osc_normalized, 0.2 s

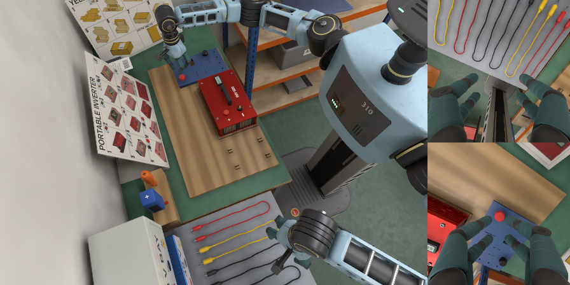R 493 -519 109, -1 1 -100, 50 -87 -1, 20, tips 19 -18 131, 19 18 131, -19 18 131, -19 -18 131. L 420 242 183, 0 0 -100, 43 -90 0, 66, tips 18 41 131, 19 -41 131, -19 -41 131, -19 41 131. Base. Camera 578 235 896, -10 -43 -90, -93 36 -6

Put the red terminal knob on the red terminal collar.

[0.002, -0.006, -0.109, 0.000, 0.000, 0.000, 0.64, 0.000, 0.000, 0.000, 0.000, 0.000, 0.000, 0.000, 0.000, 0.000, 0.000, 0.000, 0.000, 0.000, 0.000, 0.000, 0.000, 0.000, 0.000, -0.19, 0.000, 0.000, 0.000, 0.000, 0.000, 0.000, 0.000, 0.000, 0.000, 0.000, 0.000, 0.000, 0.000, 0.000, 0.000]
